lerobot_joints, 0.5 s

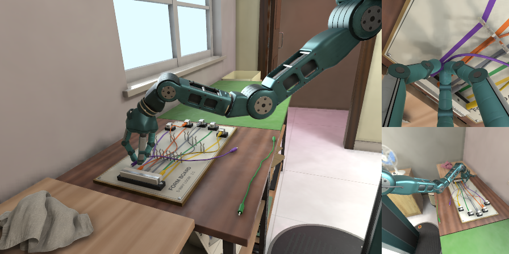R joints -45 48 65 -13 -64 -155, 545 443 50, 10 18 -98, -91 -38 -16, 3, tips 0 -17 152, 6 3 153, -6 3 155. Torso joints 547. Base. Camera 11 852 400, 58 -73 -37, -80 -60 -7
{"j1.pos": -44.7, "j2.pos": 47.7, "j3.pos": 64.5, "j4.pos": -12.6, "j5.pos": -63.9, "j6.pos": -155.1, "grip.pos": 2, "thumb_x.pos": 0.0, "thumb_y.pos": -16.5, "thumb_z.pos": 151.8, "index_x.pos": 5.7, "index_y.pos": 3.3, "index_z.pos": 153.4, "middle_x.pos": -6.0, "middle_y.pos": 3.5, "middle_z.pos": 154.6, "t1.pos": 546.9, "forward.pos": 0.0, "left.pos": 0.0, "turn_left.pos": 0.0}

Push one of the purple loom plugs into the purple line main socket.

{"j1.pos": -43.7, "j2.pos": 53.1, "j3.pos": 54.4, "j4.pos": -8.6, "j5.pos": -64.2, "j6.pos": -156.6, "grip.pos": 0, "thumb_x.pos": 0.0, "thumb_y.pos": -12.3, "thumb_z.pos": 149.6, "index_x.pos": -3.8, "index_y.pos": -2.4, "index_z.pos": 147.9, "middle_x.pos": 5.8, "middle_y.pos": -3.4, "middle_z.pos": 147.5, "t1.pos": 546.9, "forward.pos": 0.0, "left.pos": 0.0, "turn_left.pos": 0.0}
